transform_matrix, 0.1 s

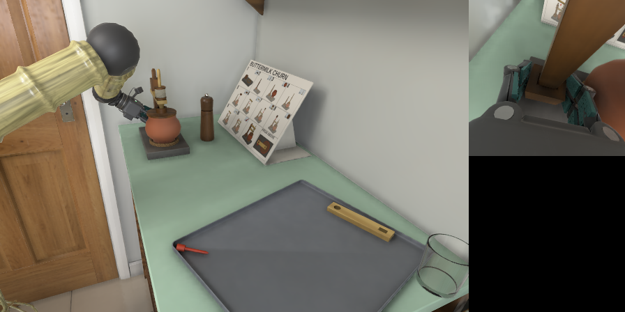R 846 76 66, 74 -30 -60, -37 -93 0, 65. Base. Camera 234 -982 521, 63 62 -46, 71 -70 3
matrix: 0.558 -0.375 0.741 0.846 -0.229 -0.927 -0.297 0.076 0.798 -0.004 -0.603 0.066; gripper: 0.065
base: 0.000 0.000 0.000

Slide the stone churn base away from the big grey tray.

matrix: 0.555 -0.374 0.744 0.845 -0.223 -0.928 -0.300 0.078 0.802 0.000 -0.598 0.067; gripper: 0.074
